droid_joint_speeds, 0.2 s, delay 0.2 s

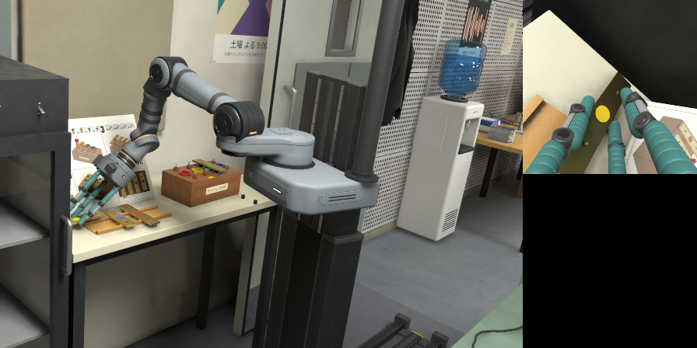R joints 7 66 67 99 -81 -53 123, 532 -341 42, 71 10 -70, 69 10 71, 41. Torso joints 791. Base. Camera 944 1162 690, -54 -79 -30, -84 53 12

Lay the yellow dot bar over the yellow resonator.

[0.08, 0.07, -0.71, 0.51, -0.13, -0.04, 0.27, 0.71, 0.000, 0.000, 0.000, 0.00]
